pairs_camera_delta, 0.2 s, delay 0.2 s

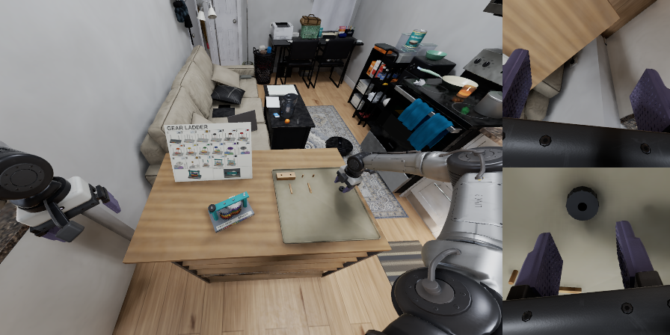R 455 87 833, 0 64 77, 34 72 -61, 52. L -378 119 392, 0 64 77, -77 49 -41, 94. Base. Head -40 50. Camera 752, 0 -64 -77

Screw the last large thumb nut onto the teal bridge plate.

R: position x=+20 y=-1 z=+8 rotation rx=+0.0 ry=-1.6 rz=-1.9 | head pan=+0.1 tilt=+0.0
